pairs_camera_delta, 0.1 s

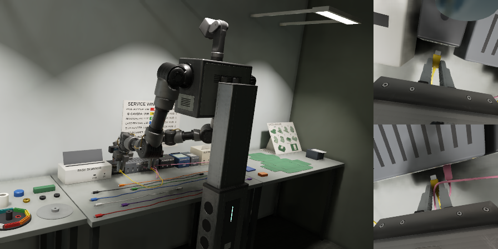R -227 267 1988, -24 90 35, 78 -3 62, 16. L -400 268 1874, -25 90 35, 78 -3 62, 16. Base. Camera 1436, 10 -98 -17

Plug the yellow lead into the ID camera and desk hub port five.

R: position x=-1 y=+0 z=-1 rotation rx=-0.1 ry=+0.0 rz=+0.2 grip=-16 | L: position x=-1 y=+0 z=+0 rotation rx=+0.0 ry=-0.1 rz=-0.1 grip=-16 | base forward=+0 left=+0 turn_left=+0.0
